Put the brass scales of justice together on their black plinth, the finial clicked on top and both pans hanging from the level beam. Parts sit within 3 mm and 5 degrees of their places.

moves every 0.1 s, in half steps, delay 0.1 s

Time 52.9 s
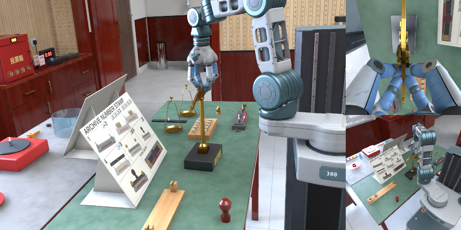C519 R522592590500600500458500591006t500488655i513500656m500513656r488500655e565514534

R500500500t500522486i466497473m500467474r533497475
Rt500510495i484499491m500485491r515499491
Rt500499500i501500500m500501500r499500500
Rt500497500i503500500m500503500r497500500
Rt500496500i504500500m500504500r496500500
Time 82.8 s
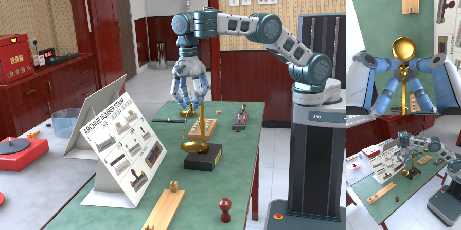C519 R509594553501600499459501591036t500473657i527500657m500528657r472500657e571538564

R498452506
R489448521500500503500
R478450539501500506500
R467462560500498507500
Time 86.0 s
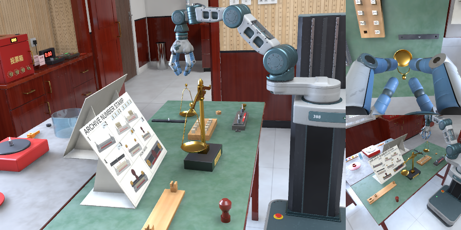C519 R505601706498600500453499588036t500473657i527500657m500528657r473500658e565536664

R513534555
R505530529501500498500
R502524514
R500514503
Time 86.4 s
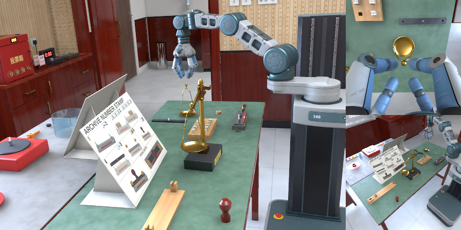C519 R508608718500600499453501588036t500473657i527500657m500528657r473500658e564544672

hold
hold
hold
R500510500
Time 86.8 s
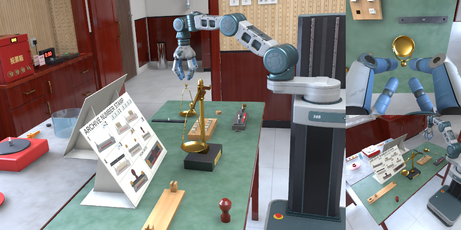C519 R508610719500600500453500588036t500473657i527500657m500528657r473500658e563544672

R500522500
R500534500e502500504
R500540497500502500500t500505501i495500501m500495501r506500500
R500534500t500511501i489500501m500489501r513500500
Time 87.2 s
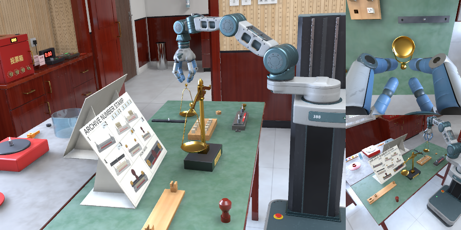C519 R508614719500600500453500588036t500473657i527500657m500528657r473500658e563545673

R500526500t500511500i488500500m500488500r513500500
Rt500509499i491500499m500490499
R500504500t500505498i493500497m500493497r506500497
Rt500504500i495500500m500495500r503500500
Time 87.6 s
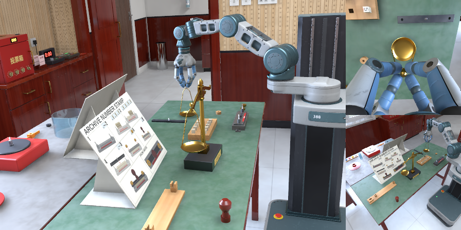C519 R508620719500600500454500589013t500484657i516500658m500516658r485500658e563546673

Rt500502499i495500498m500496498r506500498
Rt500506497i490500495m500491495r511500495
Rt500509495i486500492m500486492r516500491
Ri486500492
hold
Rm500488493r514500492
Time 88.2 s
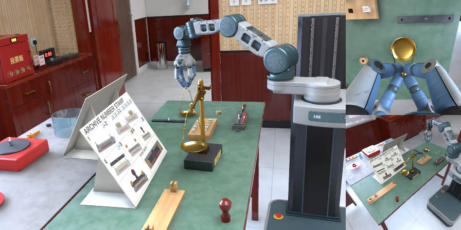C519 R508620719500600500454500589007t500487657i513500657m500513656r488500657e563546673

hold
hold
R500490500
R500482500
R500466500
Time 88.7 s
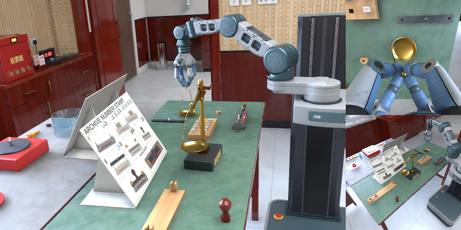C519 R508619719500600500453500589007t500487657i513500657m500513656r488500657e563545673

R501450498
R503434492
R505428484
R510434464
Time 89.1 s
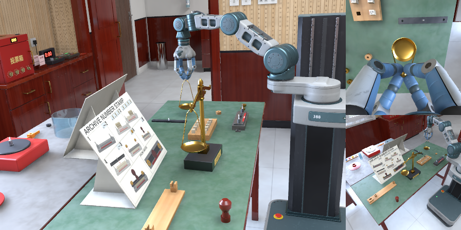C519 R508608718500600500454500589007t500487657i513500657m500513656r488500657e564543672

R514446445
R521458423498502499500
R526470407
R529478396500502500500
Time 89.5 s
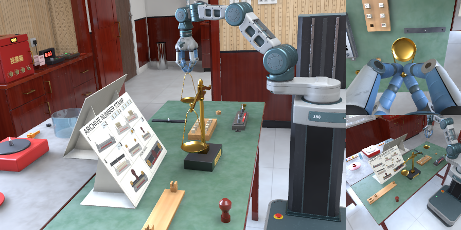C519 R512597705500600500454500589007t500487657i513500657m500513656r488500657e568533663

R530482392501504498500
R529482389
R529482389498502499500
R531482390498502499500
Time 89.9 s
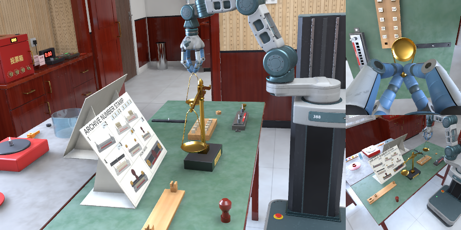C519 R518593682500600500456500590007t500487657i513500657m500513656r488500657e577521644

R531482390e547474435
R530484392498504499500
R530484392
R529482389498502499500
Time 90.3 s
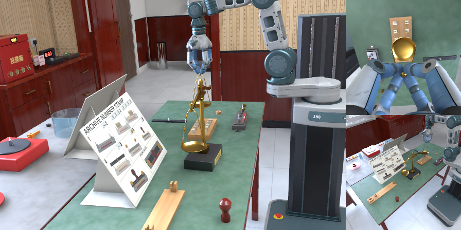C519 R525590659499600500458500591007t500487657i513500657m500513656r488500657e588515629

R529482389500502497500
R529484393
R523486397498502499500
R517488405498502499500
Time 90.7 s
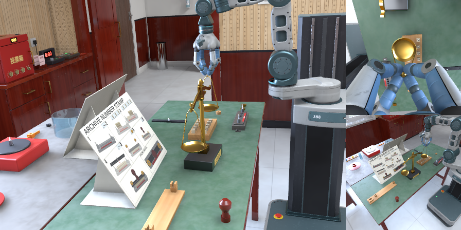C519 R531587635500600500459500591007t500487657i513500657m500513656r488500657e598513615

R512492416498502499500
R503496434
R498498453
R495500471
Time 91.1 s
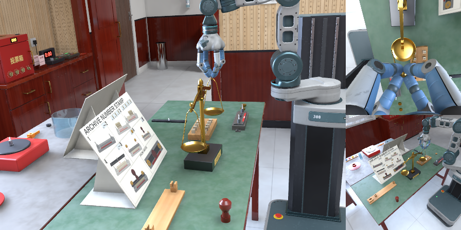C519 R533585619500600500460500592007t500487657i513500657m500513656r488500657e603513608

R495500484
R498500493
Ri486499492m500489494r514499492
hold
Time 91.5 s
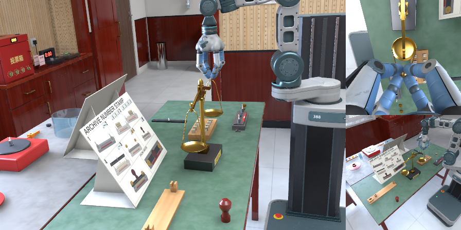C519 R532585616501600500460500592007t500487657i513500657m500513656r488500657e603513607

hold
R498506496
R494512491
R489512481500500497500
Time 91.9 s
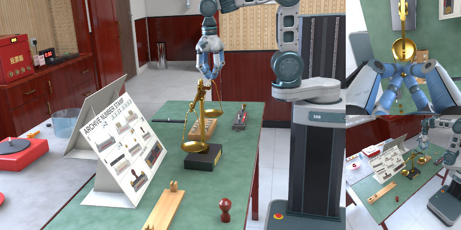C519 R532586615501600500460501592007t500487657i513500657m500513656r488500657e603513607

R488510473
R490512477500498500500
R495514486
R499514494
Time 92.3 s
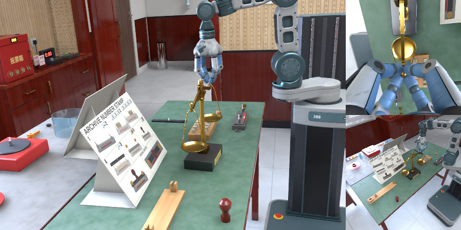C519 R530589611502600500460501591007t500487657i513500657m500513656r488500657e600513606

R500514500
R500512500
R500508500
hold
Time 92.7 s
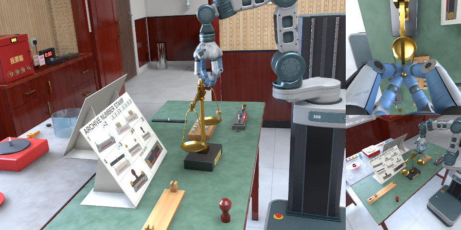C519 R530592610502600500460501591007t500487657i513500657m500513656r488500657e599513605

hold
hold
Rt500506497i490499495m500492497r510499495
Rt500502499i497500498m500498499r503500498
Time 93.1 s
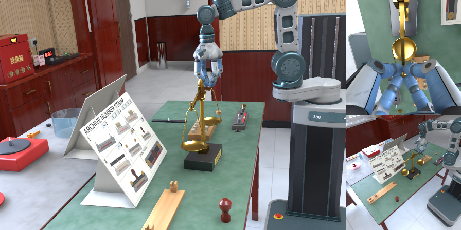C519 R529592610501600499460501591007t500487657i513500657m500513656r488500657e599513605

Rt500499500i501500500m500501500r499500500
Rt500496500i503500500m500503500r497500500
Rt500494500i505500500m500505500r494500500
Rt500486500i514500500m500513500r485500500
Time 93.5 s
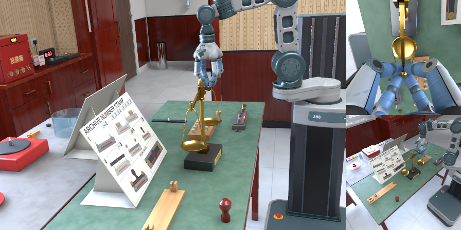C519 R529592610501600499460501591012t500484657i516500657m500515657r485500657e599513605

Rt500490500i511500500m500511500r488500500
hold
Rt500499501
hold
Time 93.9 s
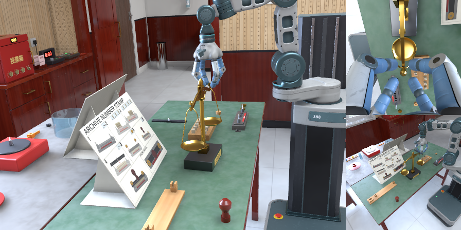C519 R529592610501600499460501591034t500473657i527500657m500526657r473500657e599513605

Rm500501501
R500490500
R500476500
R500454500
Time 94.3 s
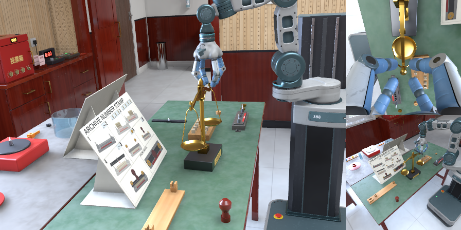C519 R529591610501600500460501591036t500473658i527500657m500528658r472500657e599513605

R500438500
R500428500
R499430502500500500500
R499446502
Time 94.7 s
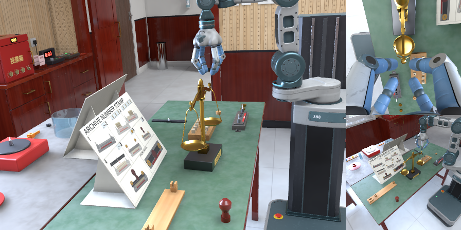C519 R529577610501600500460501591036t500473658i527500657m500528658r472500657e601513606

R500466500502500501500
R500484500
R500496500500500500500
hold
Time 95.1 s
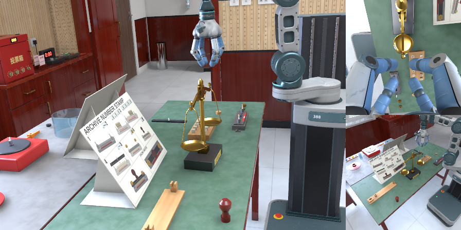C519 R529571610500600500459500591036t500473658i527500657m500528658r472500657e601513606

hold
hold
hold
hold
